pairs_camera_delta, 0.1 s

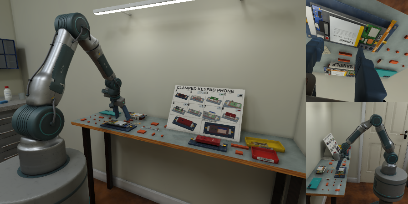R -235 97 1160, 1 85 52, -90 -22 38, 77. Base. Camera 405, 1 -98 -22

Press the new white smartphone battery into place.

position x=+0 y=+1 z=+0 rotation rx=-0.1 ry=+0.0 rz=+0.1 | base forward=+0 left=+0 turn_left=+0.0
